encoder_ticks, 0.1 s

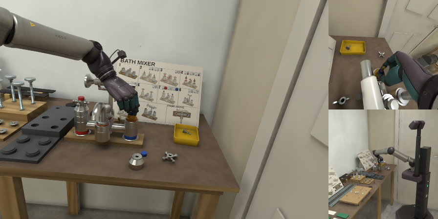R joints -45 60 -61 71 7 70 115, 639 -8 128, 28 -15 -95, -34 -94 4, 6, tips 15 32 124, 16 61 126, 6 45 63, -10 43 56, -22 42 51. Torso joints 604. Base. Camera 35 -284 407, 90 23 -36, 29 -95 12
1538,2726,1350,2858,2125,2844,3362,6,15,32,124,16,61,126,6,45,63,-10,43,56,-22,42,51,604,0,0,2048

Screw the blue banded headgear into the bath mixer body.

1535,2718,1355,2871,2121,2822,3340,5,15,31,124,16,62,126,6,45,63,-10,43,55,-21,41,52,604,0,0,2048
